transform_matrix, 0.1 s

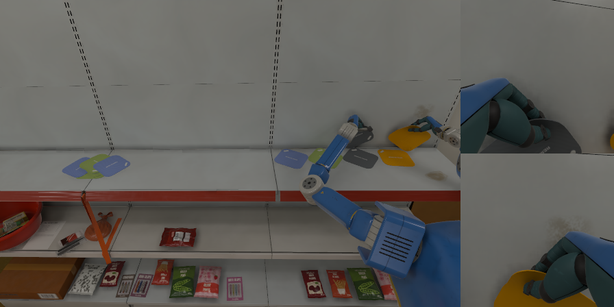R 792 -132 1202, 50 63 -60, 85 -26 46, 2, tips 14 36 125, 20 49 125, 4 56 124. L 778 108 1205, 44 -68 -59, -87 -16 -46, 0, tips 15 -38 125, 21 -50 126, 4 -56 124. Base. Camera -522 611 1889, 82 11 -56, 12 -99 -3
right matrix: -0.133 0.853 0.505 0.792 0.738 -0.255 0.625 -0.132 0.662 0.456 -0.595 1.202; gripper: 0.002; thumb: 0.014 0.036 0.125; index: 0.020 0.049 0.125; middle: 0.004 0.056 0.124
left matrix: -0.217 -0.872 0.438 0.778 -0.719 -0.161 -0.676 0.108 0.660 -0.462 -0.592 1.205; gripper: 0.000; thumb: 0.015 -0.038 0.125; index: 0.021 -0.050 0.126; middle: 0.004 -0.056 0.124
base: 0.000 0.000 0.000

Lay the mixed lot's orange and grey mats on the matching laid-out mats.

right matrix: 0.007 0.839 0.544 0.776 0.726 -0.378 0.574 -0.116 0.687 0.391 -0.612 1.195; gripper: 0.000; thumb: 0.016 0.051 0.120; index: 0.020 0.039 0.121
left matrix: -0.151 -0.913 0.379 0.749 -0.708 -0.167 -0.686 0.104 0.689 -0.372 -0.621 1.190; thumb: 0.016 -0.053 0.120; index: 0.020 -0.039 0.122
